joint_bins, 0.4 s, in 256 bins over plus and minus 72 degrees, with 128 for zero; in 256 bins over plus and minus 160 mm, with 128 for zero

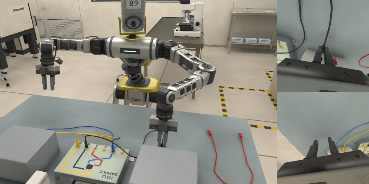R joints 100 89 -87 122 -91 88 -147, 374 -379 163, 26 0 -97, 0 100 0, 33. L joints 80 43 -83 80 -106 78 -140, 573 257 59, 25 0 -97, -5 100 -2, 11. Torso joints 390. Base. Camera 1294 343 684, -86 -22 -46, -24 97 -2

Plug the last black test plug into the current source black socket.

128 128 128 128 128 128 128 77 128 119 128 111 128 125 116 0 128 128 128 128
